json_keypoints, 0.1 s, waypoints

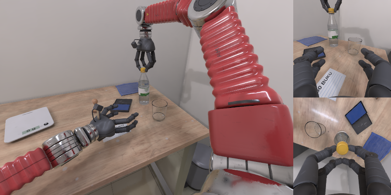R 536 -561 235, 0 0 -100, 100 1 0, 25, tips 18 -19 146, 18 21 147, -18 5 142, -18 -5 142. L 449 -322 101, 11 -98 -14, -99 -12 0, 95, tips 18 56 147, 18 -55 147, -18 -55 147, -18 55 147. Camera 117 -70 405, 56 -67 -48, -77 -64 0
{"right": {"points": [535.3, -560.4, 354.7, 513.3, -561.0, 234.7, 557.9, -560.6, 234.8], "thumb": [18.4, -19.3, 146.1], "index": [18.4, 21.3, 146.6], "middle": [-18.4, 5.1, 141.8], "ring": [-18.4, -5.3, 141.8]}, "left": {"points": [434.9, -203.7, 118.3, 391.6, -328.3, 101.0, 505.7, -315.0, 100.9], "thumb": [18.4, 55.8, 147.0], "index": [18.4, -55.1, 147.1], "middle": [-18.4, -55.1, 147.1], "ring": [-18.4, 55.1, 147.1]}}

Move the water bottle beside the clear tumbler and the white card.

{"right": {"points": [503.0, -498.9, 355.8, 488.3, -502.8, 235.8, 517.7, -494.0, 235.8], "thumb": [18.4, 4.7, 135.4], "index": [18.4, -12.6, 129.5], "middle": [-18.4, -13.4, 131.6], "ring": [-18.4, 13.2, 131.6]}, "left": {"points": [433.8, -203.5, 119.0, 390.7, -328.2, 101.8, 505.0, -314.5, 101.1], "thumb": [18.4, 55.4, 147.3], "index": [18.4, -56.3, 146.7], "middle": [-18.4, -56.3, 146.7], "ring": [-18.4, 56.3, 146.7]}}
